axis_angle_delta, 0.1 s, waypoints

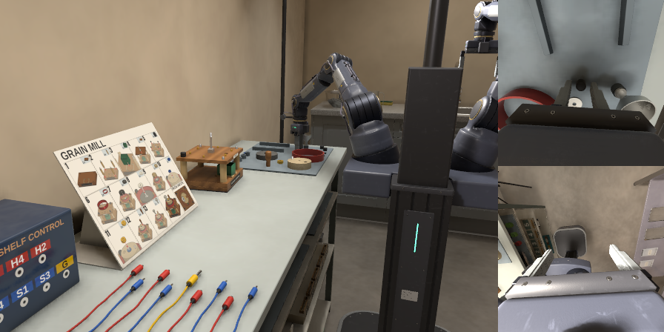R 403 -189 399, 0 0 -100, 0 -100 0, 110. L 516 528 29, 0 0 -100, 98 -18 0, 36. Base. Camera -1413 76 474, 90 33 -27, 35 -94 0

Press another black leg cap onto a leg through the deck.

right position: -0.1 0.0 0.0; rotation: 0.43 -0.90 -0.04 0.1
left position: 0.0 -0.1 -0.5; gripper: 0.9
base: 0.0 0.0 0.0
